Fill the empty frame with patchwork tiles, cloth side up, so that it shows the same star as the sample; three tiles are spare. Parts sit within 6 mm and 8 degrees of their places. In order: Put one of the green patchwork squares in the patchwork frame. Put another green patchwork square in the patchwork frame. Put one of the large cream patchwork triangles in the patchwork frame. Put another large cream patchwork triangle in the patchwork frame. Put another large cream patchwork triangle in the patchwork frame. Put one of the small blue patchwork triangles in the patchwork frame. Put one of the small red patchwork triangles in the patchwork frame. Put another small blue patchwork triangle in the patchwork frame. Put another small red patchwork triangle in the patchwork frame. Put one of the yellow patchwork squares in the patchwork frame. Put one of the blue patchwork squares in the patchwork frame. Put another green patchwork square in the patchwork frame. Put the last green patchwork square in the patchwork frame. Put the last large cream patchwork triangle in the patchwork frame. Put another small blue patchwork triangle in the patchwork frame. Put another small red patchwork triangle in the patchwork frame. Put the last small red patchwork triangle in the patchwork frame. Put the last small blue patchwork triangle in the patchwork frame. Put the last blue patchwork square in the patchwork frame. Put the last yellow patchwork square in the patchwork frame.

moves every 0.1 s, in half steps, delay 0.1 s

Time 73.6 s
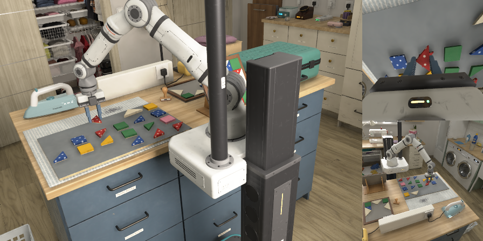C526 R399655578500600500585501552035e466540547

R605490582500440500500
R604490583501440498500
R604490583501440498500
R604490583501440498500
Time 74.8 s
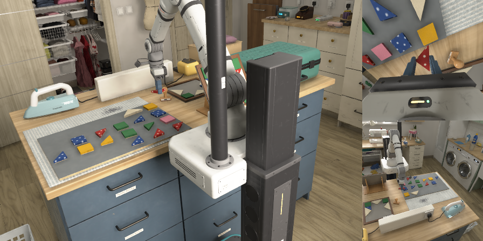C526 R467649634500600500468500595035e502529572

R596498595501436498500
R588506599501434498500
R575514607500432500500
R564522614502430501500
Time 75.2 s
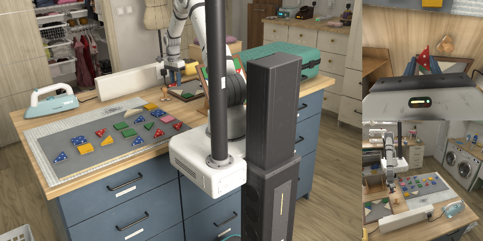C526 R487649655500600499427500569035e511533582

R550530611502434501500
R537530600502440501500
R523522574503456499500
R514514545503474499500
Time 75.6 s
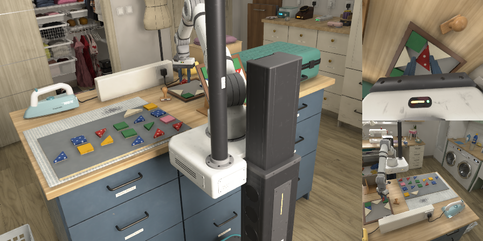C526 R498655677500600499404500529035e516548597

R503506520502488501500
R500502506500496500500
R500500500
hold
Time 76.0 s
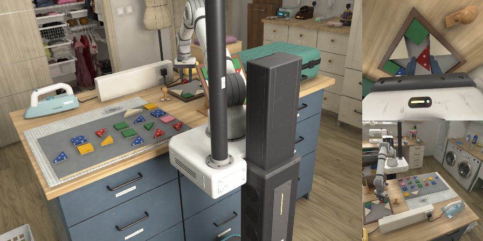C526 R499656682500600500402500520035e516553601

hold
hold
R498510495
R495522490
R494532487
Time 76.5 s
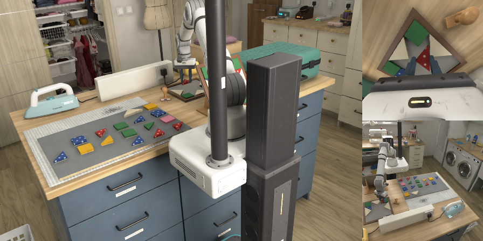C526 R498658681500600500402500521035e516553601

R494538487
R495538490
R496536492
R499528496
